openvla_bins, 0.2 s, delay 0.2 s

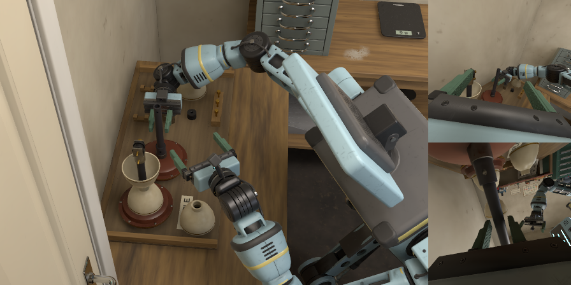R -162 -44 1813, -7 77 -63, 100 5 -5, 36. L -45 10 1520, -49 -60 63, 87 -36 33, 110. Base. Camera 1523, 1 -65 -76

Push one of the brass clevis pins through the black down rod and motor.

129 118 136 128 128 128 83 128 128 128 128 128 128 255 128 128 128
